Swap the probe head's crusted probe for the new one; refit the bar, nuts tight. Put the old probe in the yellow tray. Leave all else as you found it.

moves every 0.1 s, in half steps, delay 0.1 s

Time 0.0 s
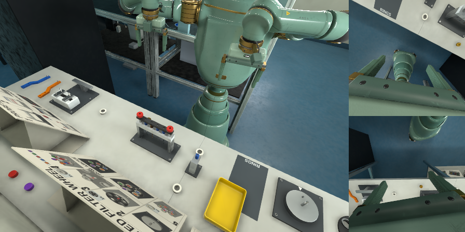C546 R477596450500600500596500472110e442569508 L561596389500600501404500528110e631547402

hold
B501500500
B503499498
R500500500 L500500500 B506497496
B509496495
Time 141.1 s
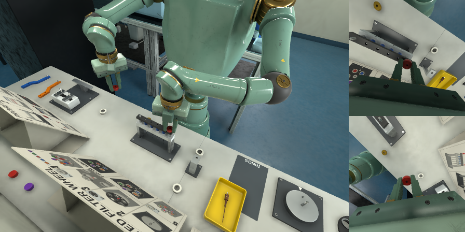C546 R446614395500600500419500441021e416577458 L503626354501600500590499456022e574577357

L499498502500612500500e498520510
L498498504500612500500
L499498502500612500500
L499498502500606500500
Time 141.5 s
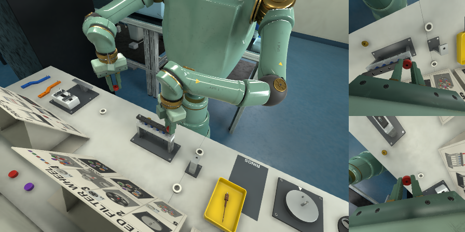C546 R446614395500600500419500441021e416577458 L503626354500600500527500404023e574580359

L499498502498566499500
hold
L501498503500504500500
hold
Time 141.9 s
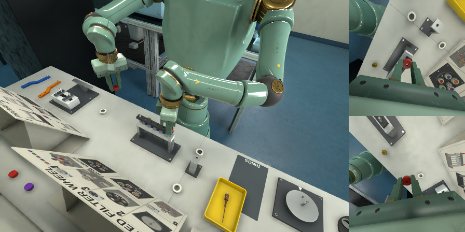C546 R446614395500600500419500441021e416577458 L502626354500600500487500401022e573581360

L501498503500500500523
hold
L502500501
hold
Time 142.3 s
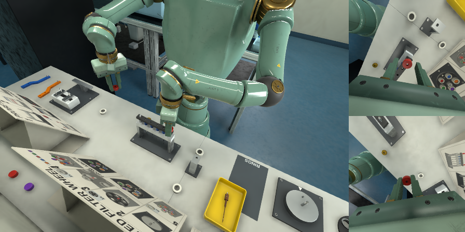C546 R446614395500600500419500441021e416577458 L502626354500600500487500401045e573581360

L500496500
L500480500
L506464500500500500514
L532454496
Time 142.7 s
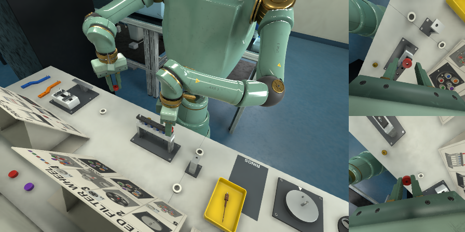C546 R446614395500600500419500441021e416577458 L502623354500600500487500401048e574579358

R503498499500498500500 L561452488500498500520
R513500490500494500500 L586462481e580480485
R525500480500488500500 L599476480500500500519
R541500463500480500500 L602482479
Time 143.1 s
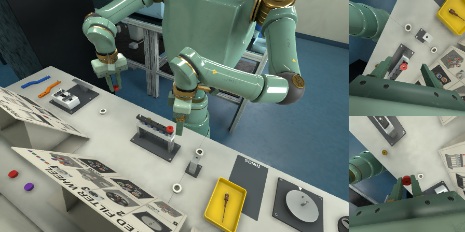C546 R448614393500600500421501439021e417578455 L517614351500600499488499401094e590574355

R555500449500474500500 L596484481503500499509
R565502442499468502500 L576488484
R566502440497468501500e561516436 L555492488501500498503
R563502442498470499500 L535494493
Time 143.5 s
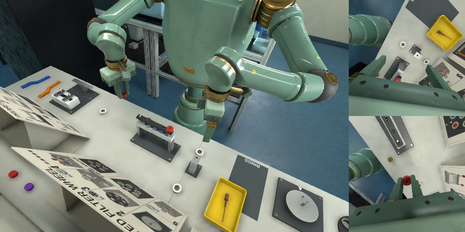C546 R460614381499600501436500423021e428580441 L535611347499600500488500401110e606571356

R558504448498474499500 L520496498
R545506460498484499500 L509498499
R531506472498494499500
R519504484
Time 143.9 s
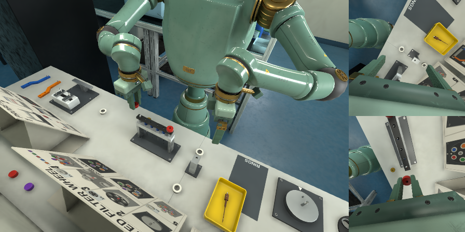C546 R471615371500600501449501414021e438581432 L539611346500600500487500401110e609570357

R512504492
R506502496
hold
hold
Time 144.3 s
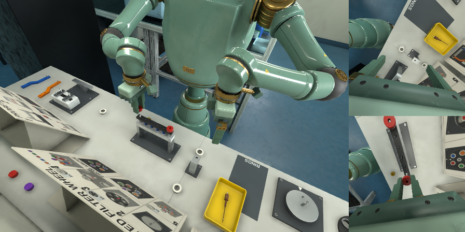C546 R473616369500600500449500414021e440582431 L539611346500600500488500401110e609570357

hold
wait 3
R501508503
R501518503
R501520503
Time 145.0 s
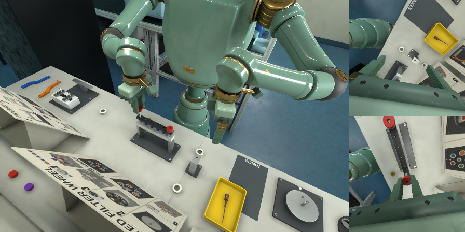C546 R473618369500600500449500414021e441583431 L539611346500600500488500401110e609570357

R499518502
R501516503
R502512501
R500510500
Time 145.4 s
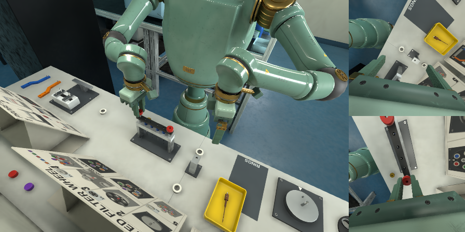C546 R473622369500600500449500414021e442585432 L539611346500600500488500401110e609570357

R499510502
R501506503
hold
hold
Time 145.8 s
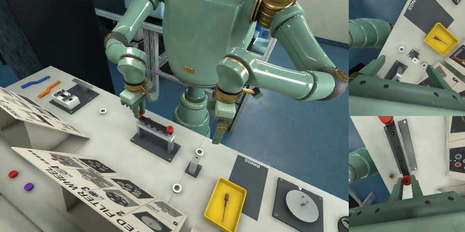C546 R473623369500600500449500414021e442586433 L539611346500600500488500401110e609570357

R499502502
R500504500500506500500e506508500
R500504500500544500500e502502501
R500504500500586500500
R499504502502604501500
